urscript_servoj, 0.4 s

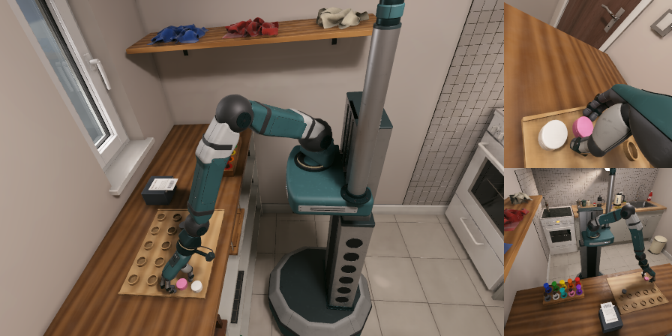R joints -40 51 105 -12 0, 496 387 23, 0 0 -100, 77 64 0, 44, tips 15 18 125, 21 76 125, 4 76 125. Torso joints 727. Base. Camera 118 817 870, 16 -76 -62, -99 -13 -10
servoj([-0.7003, 0.8823, 1.8247, -0.2112, 0.0071])
rq_move(139)
set_thumb([0.015, 0.018, 0.125])
set_index([0.021, 0.076, 0.125])
set_middle([0.004, 0.076, 0.125])
set_torso([0.727])
set_base([0.000, 0.000, 0.0000])

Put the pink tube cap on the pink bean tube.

servoj([-0.7013, 0.8820, 1.8250, -0.2113, 0.0078])
rq_move(173)
set_thumb([0.015, 0.025, 0.125])
set_index([0.021, 0.071, 0.125])
set_middle([0.004, 0.070, 0.125])
set_base([0.000, 0.000, -0.0005])
